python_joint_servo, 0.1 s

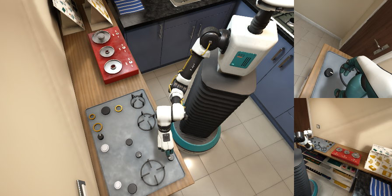R joints 24 17 107 30 -94 -13, 521 -268 1025, 0 0 -100, 92 39 0, 42, tips 15 18 124, 23 75 125, 6 75 125, -10 41 66, -22 39 59. Torso joints 442. Base. Camera 774 -307 1975, -47 -13 -87, -26 96 0
arm.servo_j([0.416, 0.295, 1.866, 0.526, -1.639, -0.225])
arm.gripper.move(0.042)
arm.move_thumb(0.015, 0.018, 0.124)
arm.move_index(0.023, 0.075, 0.125)
arm.move_middle(0.006, 0.075, 0.125)
arm.move_ring(-0.010, 0.041, 0.066)
arm.move_little(-0.022, 0.039, 0.059)
torso.move(0.442)
base.move(0.000, 0.000, 0.000)

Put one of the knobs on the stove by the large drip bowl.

arm.servo_j([0.419, 0.292, 1.860, 0.523, -1.637, -0.228])
arm.move_thumb(0.015, 0.019, 0.124)
arm.move_index(0.023, 0.076, 0.125)
arm.move_little(-0.021, 0.039, 0.059)
